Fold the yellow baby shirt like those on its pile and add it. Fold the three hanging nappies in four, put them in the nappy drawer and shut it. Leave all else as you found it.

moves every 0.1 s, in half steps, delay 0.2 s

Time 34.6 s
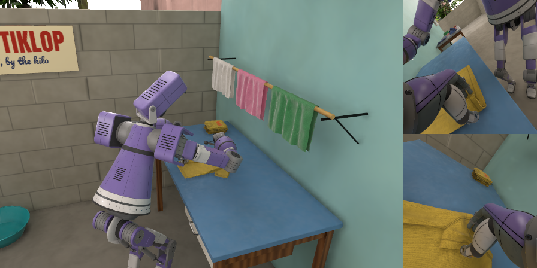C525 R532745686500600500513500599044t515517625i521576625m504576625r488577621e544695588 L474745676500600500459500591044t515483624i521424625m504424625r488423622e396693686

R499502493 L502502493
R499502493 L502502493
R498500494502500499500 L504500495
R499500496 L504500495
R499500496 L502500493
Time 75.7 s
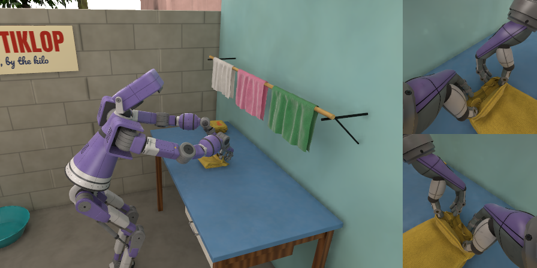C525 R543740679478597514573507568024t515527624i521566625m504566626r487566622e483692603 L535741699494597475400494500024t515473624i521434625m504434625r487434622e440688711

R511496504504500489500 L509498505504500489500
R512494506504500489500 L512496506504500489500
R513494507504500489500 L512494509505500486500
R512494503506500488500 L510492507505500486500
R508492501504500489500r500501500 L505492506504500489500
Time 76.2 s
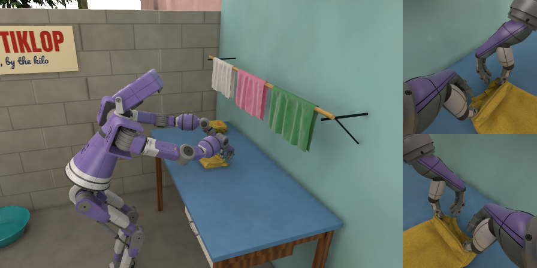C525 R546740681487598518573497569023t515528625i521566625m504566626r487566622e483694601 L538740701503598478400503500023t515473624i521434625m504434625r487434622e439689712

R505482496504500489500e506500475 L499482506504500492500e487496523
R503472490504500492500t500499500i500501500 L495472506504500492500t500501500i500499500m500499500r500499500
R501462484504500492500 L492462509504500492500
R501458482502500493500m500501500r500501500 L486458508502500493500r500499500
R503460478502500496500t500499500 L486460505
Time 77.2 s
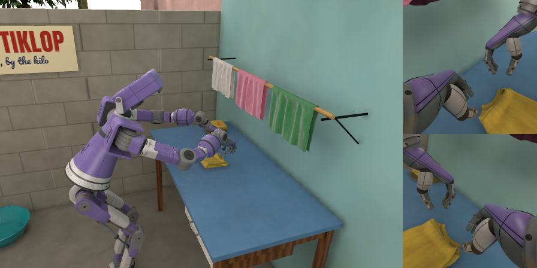C525 R548726673500597522572484568026t515526625i521567626m504567626r487568622e485693588 L536726703516597483401516500026t515473624i521432625m504433625r487432622e431688724

R481488452497500500500 L482492483502492503500
R477490447496500501500 L481492482501492504500t500501500i500499500r500499500
R472490441494502502500 L478492479501490504500
R468490436t500499500i500501500m500501500 L476492478502488506500m500499500
R466492433496500501500e488492429 L473492475504488505500e496492508
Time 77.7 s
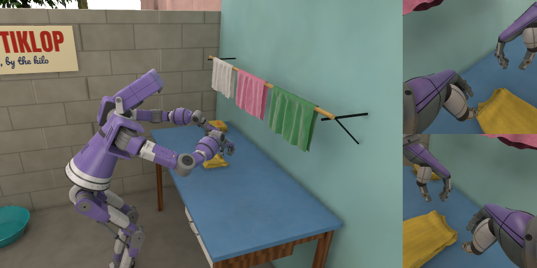C525 R543723660501598520572486568027t515526625i521568626m504568626r487569622e484694575 L531724700515598486401514494028t515475624i521432625m504432625r487431622e428688726

R465492431493500501500 L475492474504488505500
R462490428493500501500 L474494472502486506500
R459492428494500502500r500501500 L472494471502486506500t500501500i500499500r500499500
R458492426494502502500 L472496471503486508500
R458492426494502502500t500499500i500501500m500501500r500501500 L472496471503484508500m500499500
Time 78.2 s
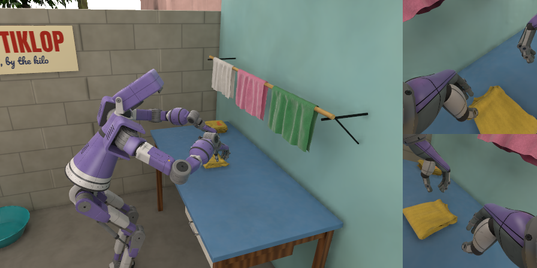C525 R533720641501599514573489568029t515525625i521569626m504569626r487569622e480692556 L524722693512599490402510481029t515475624i521431625m504431625r487431622e427687728

R458494426492500503500 L472494471504484505500
R457494427491500502500r500501500 L471494469505484506500t500501500
R459494431493500501500 L474496472503486508500
R459494431494500502500t501499500 L475496471502486506500r500499500
R461496437494502502500 L476498473504486505500
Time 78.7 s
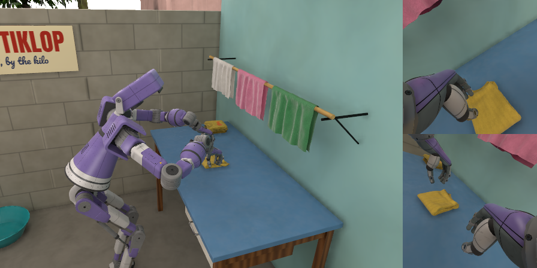C525 R521718621501600508573494568031t514524625i521570626m504570626r487570622e470687537 L516720685508600495406505467031t515476624i521430625m504430625r487430622e429687726

R462496438494502502500i500501500m500501500 L476498476505486506500i500499500m500499500
R465496441494500502500 L477498477503488508500e515492486
R467496447496500501500t500499500r500501500 L480498477502488506500t500501500
R469496453496500501500 L483496481502490503500
R474498460 L485498484502490503500r500499500
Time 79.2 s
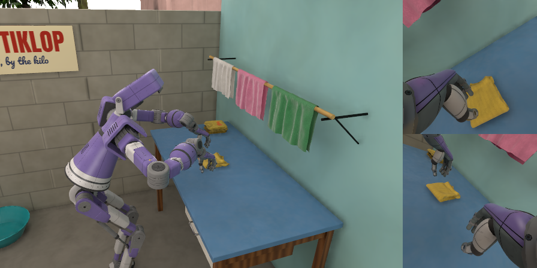C525 R511717604500600503574498567032t515523625i521571626m504571626r487571622e458675522 L509720679503600498410502456032t515476624i521430625m504429625r487429622e433687722

R480498465497500502500 L487498487502492503500
R482498471m500501500 L490498487502494503500i500499500m500499500
R488500481497502500500 L494500492
R493500488 L496500495500498503500
hold
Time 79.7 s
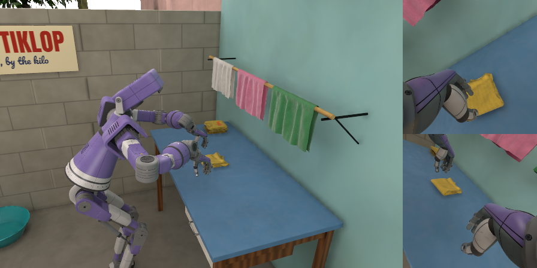C525 R504717594500600500575500567034t515523625i521571626m504572626r487572622e447662515 L505719675501600500414501449033t515477624i521429625m504428625r487428622e435687719

hold
hold
B503502498
B510507494
L501502502 B521514487
B532521480
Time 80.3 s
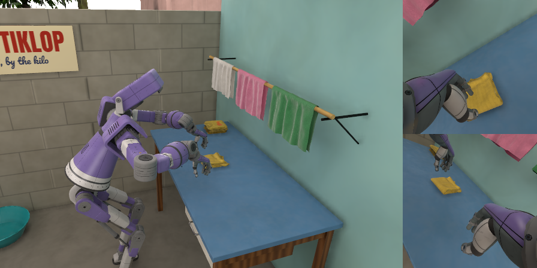C525 R504717594500600500575500566034t515523625i521571626m504572626r487572622e446662515 L506719674500600500414500449034t515477624i521428625m504428625r487428622e438687719

B541527474
B546530472
B548531470
B547530471
B543528473
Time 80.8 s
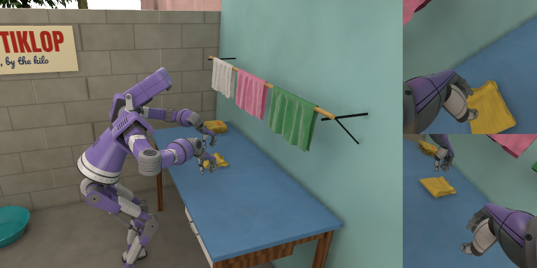C525 R514717601500600500580500560034t515523625i521571626m504572626r487572622e450662527 L521719682500600500410500455034t515477624i521428625m504428625r487428622e456687731

R499500498 B537524476
B527518482
B517512489
hold
hold
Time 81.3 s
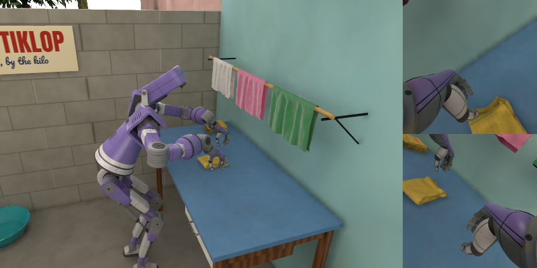C525 R527717610499600500585501552034t515523625i521571626m504572626r487572622e456662541 L542720689499600500407499464034t515477624i521428625m504428625r487428622e481687744

hold
hold
hold
hold
hold
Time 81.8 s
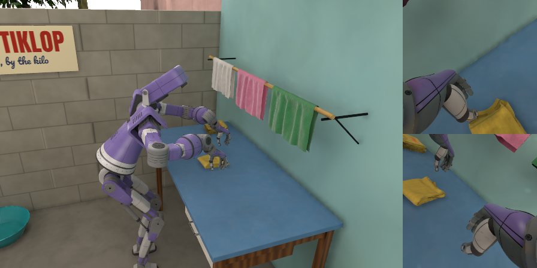C525 R527717610500600500585500552034t515523625i521571626m504572626r487572622e456662542 L543719689500600500406500465034t515477624i521428625m504428625r487428622e482687745

Lt500501500
L500508500t500503500i500498500m500498500r500498500
L499516498500500503500
L498528497498500507500
L496536495498500507500
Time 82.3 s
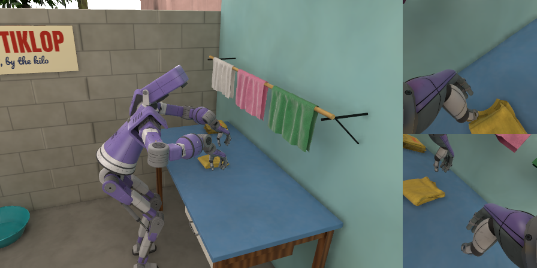C525 R527717610500600500585500552034t515523625i521571626m504572626r487572622e456662542 L543721689499600500406499465037t514479624i521427625m504427625r487427622e482688745

L496544495498500507500
L498546497496500508500
L498546497496498508500
L498540497498498507500
L496532495496500505500
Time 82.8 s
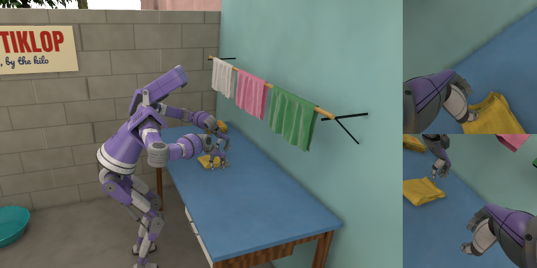C525 R527717610500600500585500552034t515523625i521571626m504572626r487572622e456662542 L542731688492600497407492465038t514480624i521427625m504426625r487426622e481692744

L498520497
L500510500498500501500
hold
hold
hold
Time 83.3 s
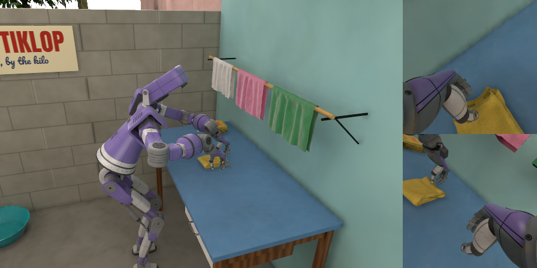C525 R527717610500600500585500552034t515523625i521571626m504572626r487572622e456662542 L541737687489599495407488464038t514480624i521427625m504426625r487426622e480696743

L500510500
L501530502
L501546502
L504548502
L503540500
L500522500
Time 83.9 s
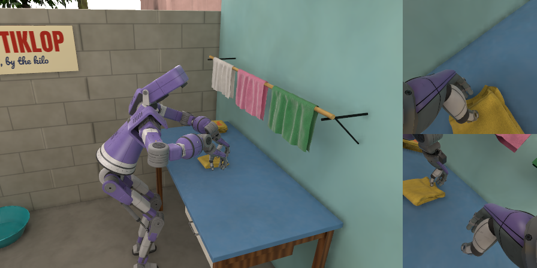C525 R527717610500600500585500552034t515523625i521571626m504572626r487572622e456662542 L541743688488599495407488464038t514480624i521427625m504426625r487426622e479698742

L500512500t501500500
Lt501499500
hold
hold
Lt502498500i499500500
Lm501499501
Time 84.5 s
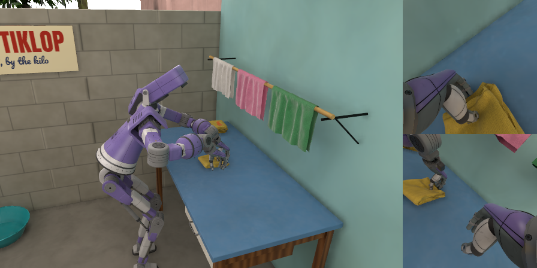C525 R527717610500600500585500552034t515523625i521571626m504572626r487572622e456662542 L542748688489599495407488465039t514481624i521427625m504427625r487426622e478700742

L498506501
Lt502497500i500499500
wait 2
Lm500498501
hold
L499508498t501495500i500502500m499501500r500504500
Lt501486498i500507499m500504499r500506500
Lt502477494i500512497m500507498
L498506501t502477494i500512497m500507498r500504500
Li500509498m500506499r500504500
Lt501496500i500503500m500503500r500504500
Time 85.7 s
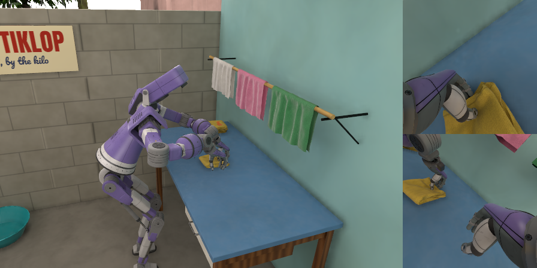C525 R527717610500600500585500552034t515523625i521571626m504572626r487572622e456662542 L541748687489599495407488465023t515471623i521433624m504431624r487431622e478701741

L500504500t500503502i500500501m500501501r500504500
L500506500t500505503i500499501r500504500
Lt499506503i500499501r500504500
Lt500507503m500501501
L497508500t500507502i500499501r500502500
Lr500502499
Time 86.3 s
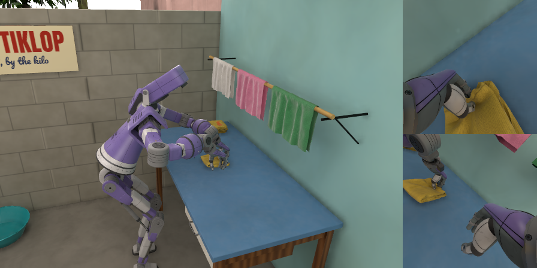C525 R527717610500600500585500552034t515523625i521571626m504572626r487572622e456662542 L542748688489599495407488464010t516462622i521438624m504437625r487439622e478701741

Lt500506502i500499501m500499501r500501500
L497508500501500502500t499508502i500497501m500497501r500497500
Lt499510502i500495500m500495500r500493500
L497508500i500495500m500495500r500492500
Lt500509502i500495501
Lt500508502i501495501m500497501
Lt500500501i500498501m500499501r500504500
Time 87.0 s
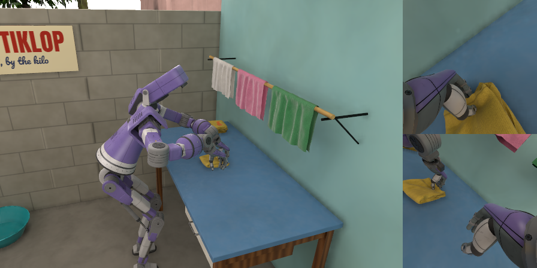C525 R527717610500600500585500552034t515523625i521571626m504572626r487572622e456662542 L542748688489599496407488464019t515469623i521435625m504434625r487434622e478701741

L496508501t501494499i500501500m500501500r500506500
Lt501489497i500504499m500503499
L498508501t501491498
Lt501488496i500506498m500503499
L500506500t502483494i500509498m500504499
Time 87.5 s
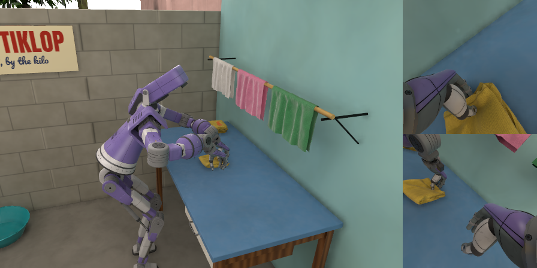C525 R527717610500600500585500552034t515523625i521571626m504572626r487572622e456662542 L541748687489599496407488464018t515468623i521436625m504434625r487437622e478701741

Lt503478491i499511496m500506498r500501500
Lt503481492i499511496m500506498r500502500
L497506500m500505499r500503500
Lt502487495i500510497
Lt502491497i500509498m500503500r500503500
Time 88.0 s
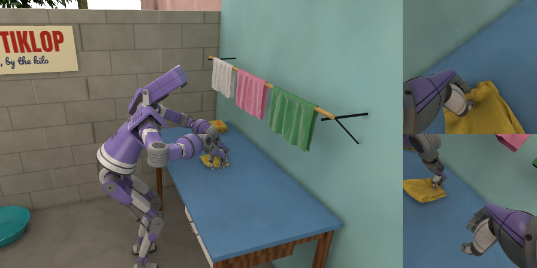C525 R527717610500600500585500552034t515523625i521571626m504572626r487572622e456662542 L541749687489599496407488464001t515456620i520440624m504439623r487439622e478701741

L498508501t501495499i500507499m500502500
Lt501493498i500508498m500503500
L497508500t501493498r500502499
Lt502486494i500511496m500505498r500502499
hold
Lt503480490i499515494m501507497r500502500
Lt503479490i499516494
L496506498t503479489
Lm500507497
L497508500t503479489i498517493m500508497
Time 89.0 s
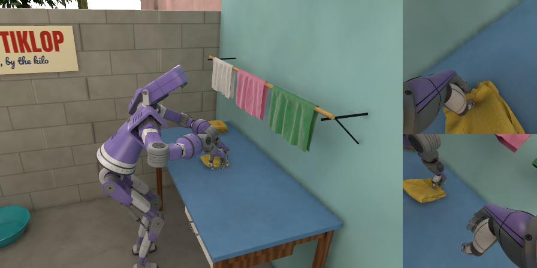C525 R527717610500600500585500552034t515523625i521571626m504572626r487572622e456662542 L541748687489599496407488464000t516455621i522440625m505441624r487444622e478701741

hold
Lr500501500
Lt503478489
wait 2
L497506500i498518493r500501500
L496502501502500499500
L494494499t504478489m500508497
L494488499502500496500
L497480500502500493500r501501500
L496474498502500493500
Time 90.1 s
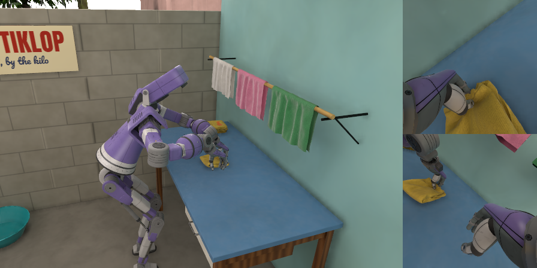C525 R527717610500600500585500552034t515523625i521571626m504572626r487572622e456662542 L540747687490599496407489464000t514455621i520440625m504442625r487445622e477701742

L496470498502502493500
L494470499502502493500
L494470499504500495500
L495470496504500492500
L495472496504502492500
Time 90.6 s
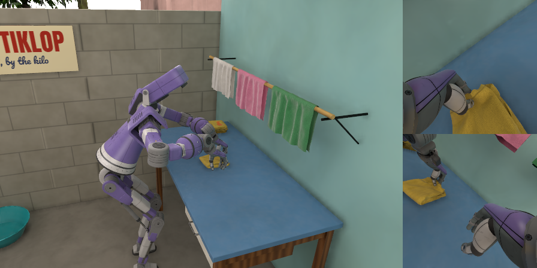C525 R527717610500600500585500552034t515523625i521571626m504572626r487572622e456662542 L539741687496600498406496465000t514454621i519440625m504442625r488445622e478699743

L494474499502502493500
L497478500502500496500
L497482500502500496500e505488504
L498486497
L497490500502500499500
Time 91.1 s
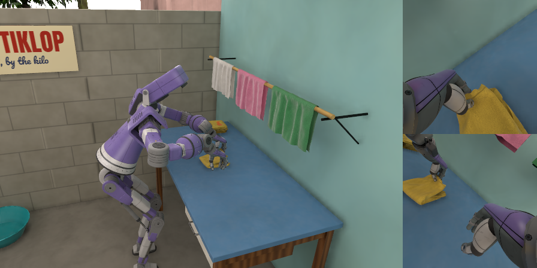C525 R527717610500600500585500552034t515523625i521571626m504572626r487572622e456662542 L538734687503600501406503466000t514454621i520440625m504442625r488445622e478697744

hold
hold
hold
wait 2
L500504500
L500510500498500501500
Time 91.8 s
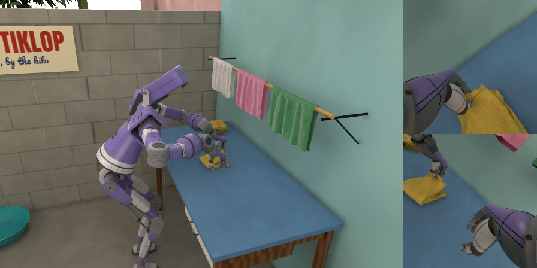C525 R527717610500600500585500552034t515523625i521571626m504572626r487572622e456662542 L538731687504600502406504466000t514454621i520440625m504442625r488445622e479696744

L500518500498500504500
L500522500496498505500
L499526498498498507500
L500528500498500507500
L500528500496500505500
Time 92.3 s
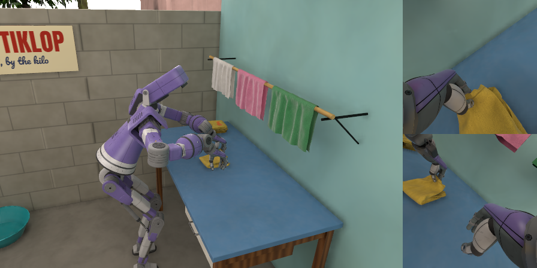C525 R527717610500600500585500552034t515523625i521571626m504572626r487572622e456662542 L538736686500600500406500465000t514454621i520440625m504442625r488445622e478698744

L500524500496498505500
L500518500t504478489
L500512497500500503500t504479489
L500506500t503491496i501509497m500500499r499493501
L500502500t501517502i501491500m500486500r499481501
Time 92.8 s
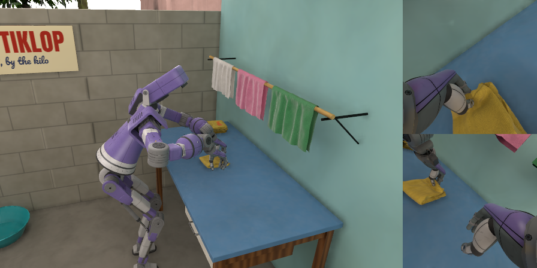C525 R527717610500600500585500552034t515523625i521571626m504572626r487572622e456662542 L538742686496600498407496464000t514454621i519439625m504442625r488445622e477700743

Lt500535503i501480500m500481500r500478500
Lt500537503i500477501m500478501r500478499
Lt500522501i500484500
Li500494500r500493499
Lt500501500
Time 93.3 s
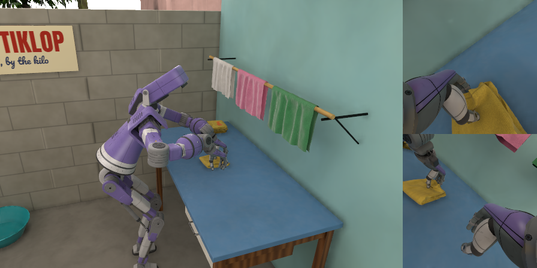C525 R527717610500600500585500552034t515523625i521571626m504572626r487572622e456662542 L538742686496600498407495464053t515488625i521419626m504419625r487419622e477701743

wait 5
L501498502
hold
hold
L501500502
L503498500
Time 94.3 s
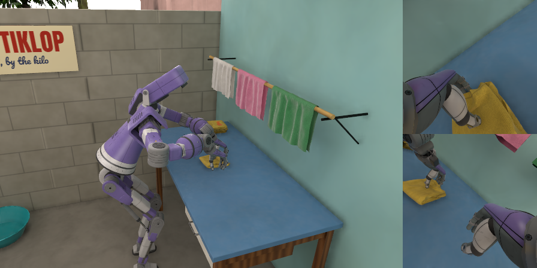C525 R527717610500600500585500552034t515523625i521571626m504572626r487572622e456662542 L538742686496600498407495464060t515491624i521416626m504416626r487415622e477701743

hold
L500498500
L501498502
L501496502
hold
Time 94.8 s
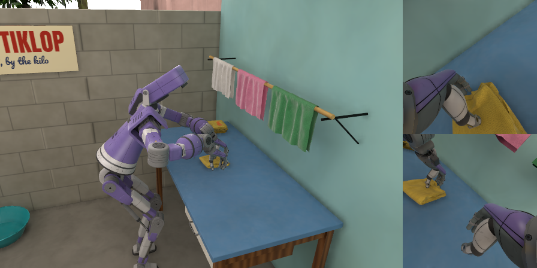C525 R527717610500600500585500552034t515523625i521571626m504572626r487572622e456662542 L538742687496600498407495464060t515491624i521416626m504416626r487415622e477700743

L500496500
hold
L502496499
L502496499
L500492500
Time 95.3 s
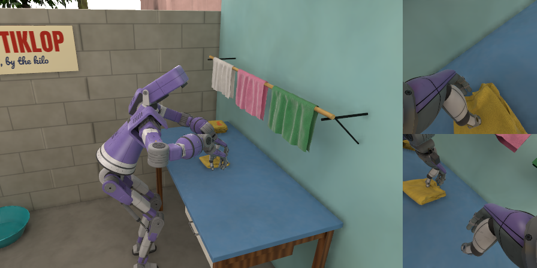C525 R527717610500600500585500552034t515523625i521571626m504572626r487572622e456662542 L538741687496600498407495464060t515491624i521416626m504416626r487415622e477700743

L497488500t500501500m500499500
L497484500e504488505
L494480499i500499500r500499500e505486504
L494478499
L495478496
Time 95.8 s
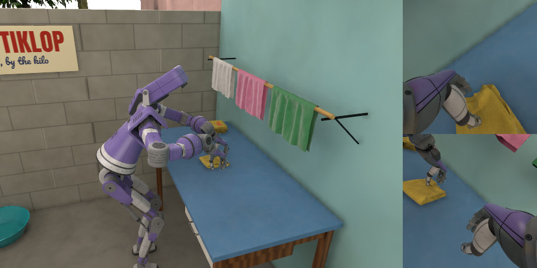C525 R527717610500600500585500552034t515523625i521571626m504572626r487572622e456662542 L538738687496600498407496464061t515492624i521415626m504415626r487415622e478699743

L496484498
L497488500
hold
hold
hold
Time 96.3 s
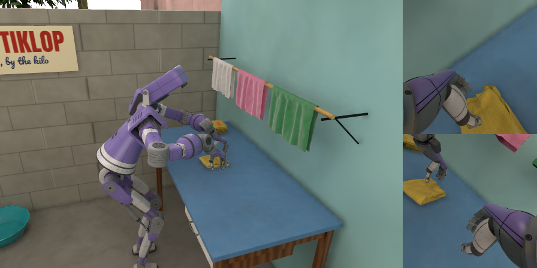C525 R527717610500600500585500552034t515523625i521571626m504572626r487572622e456662542 L537733686496600498407495464062t515492624i521415626m504415626r487414622e479696744

L504504499t500502500i500498500m500497500r500498500
L507510499
L508518501498500501500t500502500
L511520501
L511518501
L508514501
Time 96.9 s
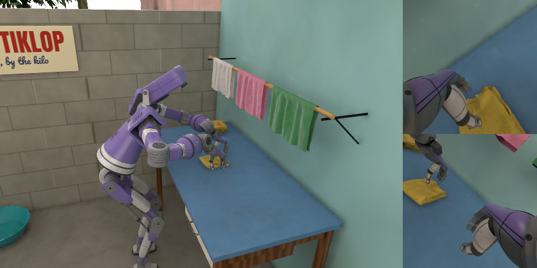C525 R527717610500600500585500552034t515523625i521571626m504572626r487572622e456662542 L538735686495600498407495464065t515493624i521413626m504412625r487412622e479697743

hold
hold
hold
L500510500
L500530500
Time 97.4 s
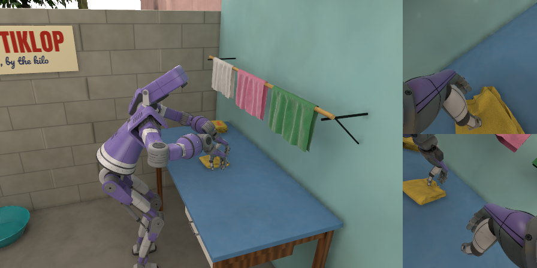C525 R527717610500600500585500552034t515523625i521571626m504572626r487572622e456662542 L540738686495600498407495464066t515494624i521413626m504412625r487412622e479698743

L500544500
L500548500
L500538500
L500522500
L498512501
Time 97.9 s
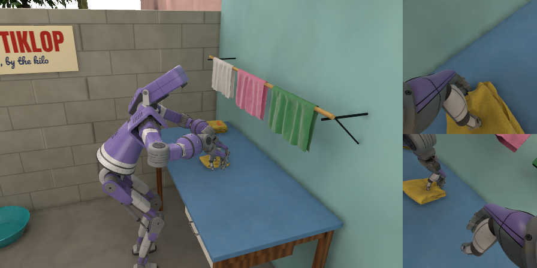C525 R527717610500600500585500552034t515523625i521571626m504572626r487572622e456662542 L540747686495600498407494464066t515494624i521413626m504412625r487412622e477702742

hold
L498508501t501498500
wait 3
L498506501
Lt501497501
hold
L498508501
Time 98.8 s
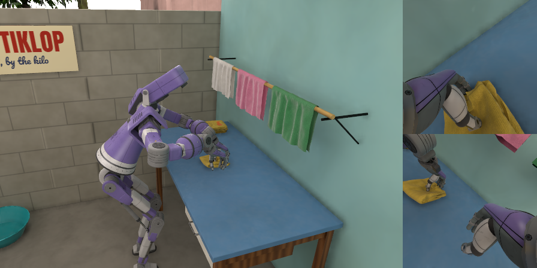C525 R527717610500600500585500552034t515523625i521571626m504572626r487572622e456662542 L540748686495600497407494464067t515494625i521413626m504412625r487412622e476703742

hold
L498508501
Lt501499500i500499500r500503500
L498506501t501491500i500504500m500503500r500505500
Lt500499500i500501500m500502500r500501500
Lt500492500i500503500m500503500r500503500
Lt501482499i500508499m500505499r500503500
Lt500499500i500499500m500501500r500501500
Lt501487499i500506499m500505499r500505500
